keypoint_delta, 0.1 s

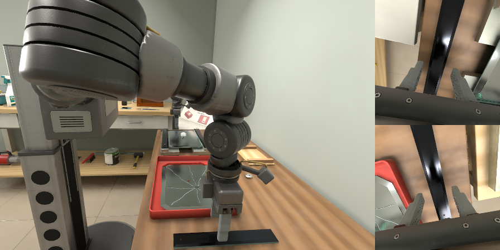R 83 316 330, 0 100 0, 9 0 -100, 54. L -65 322 1190, 0 100 -1, 9 -1 -100, 54. Base. Camera 366, 1 26 97, 100 -4 0

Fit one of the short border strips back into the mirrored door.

R518524502 L511521501 B500500500
